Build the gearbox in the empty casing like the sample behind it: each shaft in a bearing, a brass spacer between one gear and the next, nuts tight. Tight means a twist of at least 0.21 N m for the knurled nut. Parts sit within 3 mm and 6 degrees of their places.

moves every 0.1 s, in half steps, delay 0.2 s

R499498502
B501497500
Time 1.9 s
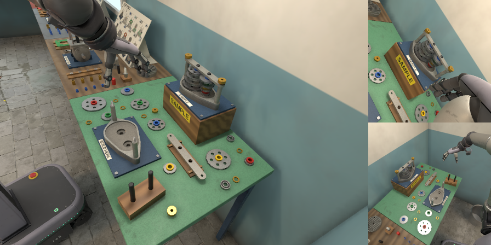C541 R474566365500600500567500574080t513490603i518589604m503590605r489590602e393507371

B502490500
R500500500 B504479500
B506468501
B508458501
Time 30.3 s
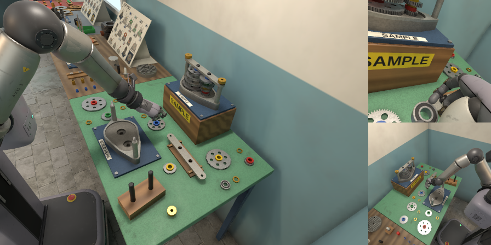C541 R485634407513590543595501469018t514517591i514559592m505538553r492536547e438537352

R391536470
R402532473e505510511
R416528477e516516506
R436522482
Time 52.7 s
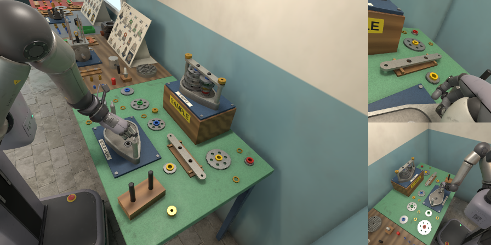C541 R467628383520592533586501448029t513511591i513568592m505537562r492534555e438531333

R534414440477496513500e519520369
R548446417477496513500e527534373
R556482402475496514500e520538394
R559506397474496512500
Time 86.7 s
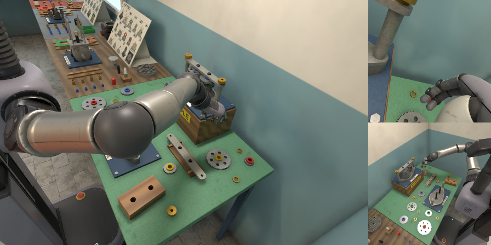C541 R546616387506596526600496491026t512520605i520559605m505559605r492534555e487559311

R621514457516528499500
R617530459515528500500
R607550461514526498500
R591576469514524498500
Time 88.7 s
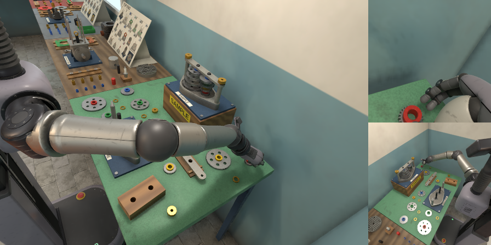C541 R582648375519589541590501456026t512520605i520559605m505559605r492534555e497578326

hold
Rt500497501i499504501m500497498
Rt500488502i498514502m499486488
Rt500478501i495522501m499479474
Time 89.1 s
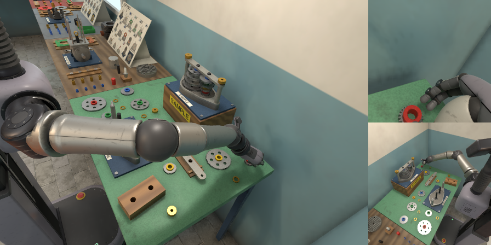C541 R582648375519589541590501456027t512519605i520559606m505558605r492534555e497578326

Rt501474498i495524498m500481466
Rt501480497i495517497m501491472
Ri497509497m501498482
hold
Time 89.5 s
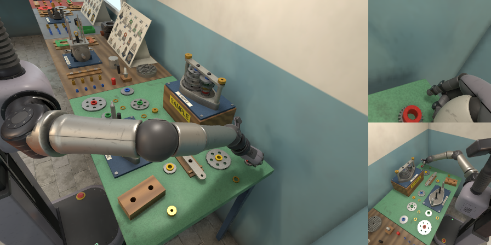C541 R582648375519589541590501456054t513494605i515585605m504536571r492534555e497578326

Rm500500496
hold
hold
hold
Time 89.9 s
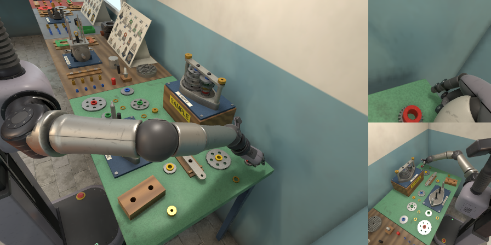C541 R582648375519589541590501456060t513489603i513589604m505536563r492534555e497578326

hold
hold
hold
Rt500502501i500498501
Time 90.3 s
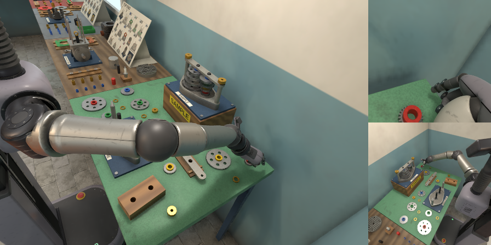C541 R582648375519589541590501456061t513489603i513589604m505536563r492534555e497578326

Rt500510500i500489498
Rt500514495i500484491
Rt500512494i500486489
Ri500490488
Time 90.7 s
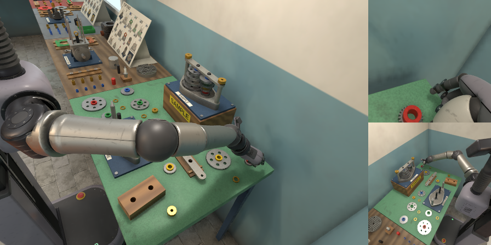C541 R582648375519589541590501456049t512495603i513577603m505536563r492534555e497578326

Ri500497494
Rt495493494i500496497
Rt498495491
Rt499499487
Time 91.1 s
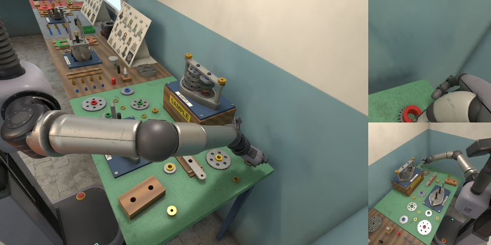C541 R582648375519589541590501456031t514508605i513568591m505536563r492534555e497578326

Rt500505493
Rt500502500i501496499m500500498r500500499
Rt500500499i500499500m500500499r500500501
Rt500501498i500501500
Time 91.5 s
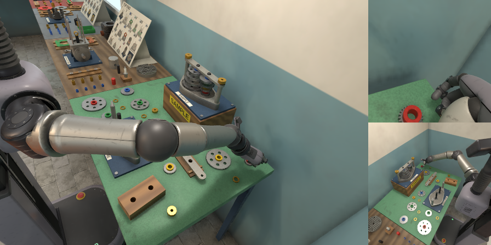C541 R582648375519589541590501456029t513509594i513566591m505536563r492534555e497578326

Rt500502497i500499500r500501500
Rt500500498i500501500m500500501r500501500
Rt499500499i500499500
Rt499502499i500497500m500500499r500500499
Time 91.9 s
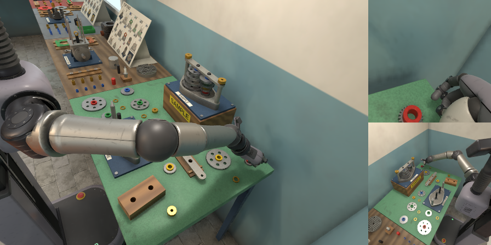C541 R582648375519589541590501456028t513510592i514565591m505536562r492534555e497578326

Rt500502499i500501501m500501500r500499500
Rt500501500i500499500
Rt501502499i500502500m500500501
Rt500501499
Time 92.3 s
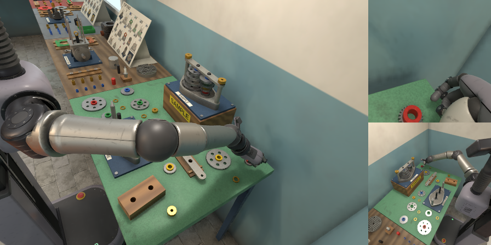C541 R582648375519589541590501456027t513511591i513565591m505537562r492534555e497578326

hold
hold
R502504508
R507518517500502500500
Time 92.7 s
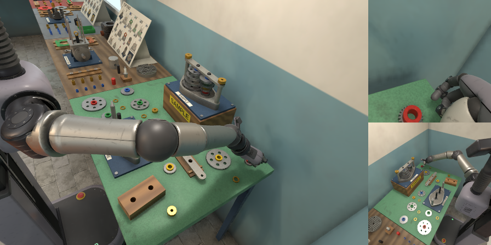C541 R582648375519589541590501456026t513513590i513566591m505536563r492533555e497578326

R509530522
R510538520
R506536513
R502532506
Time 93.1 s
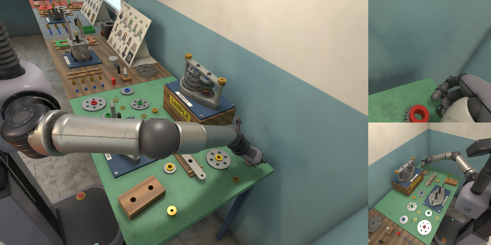C541 R583652378519589541589502455026t513513590i513566591m505536563r492533555e498582331

R499520502
hold
hold
Ri500499500
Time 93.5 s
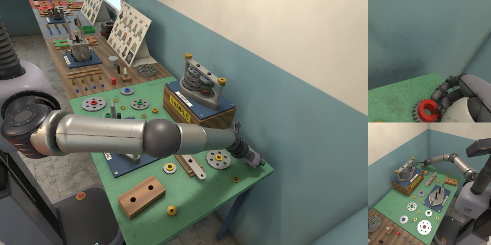C541 R584657379519589541589502455026t513513590i513566591m505536562r492533555e498584333

Rt500504500i500495500
hold
Rt501503500i501495500
Rt501502500i501495500
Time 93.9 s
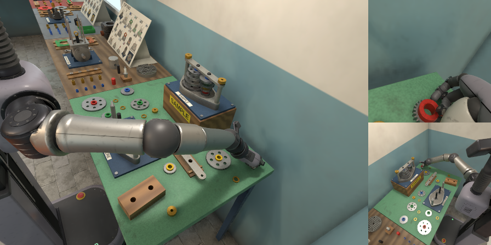C541 R584657379519589541589501455022t513515590i514562591m505536562r492533555e498584333

Rt501502500i500501500
Rt500502500
Rt500504500i499502500
hold
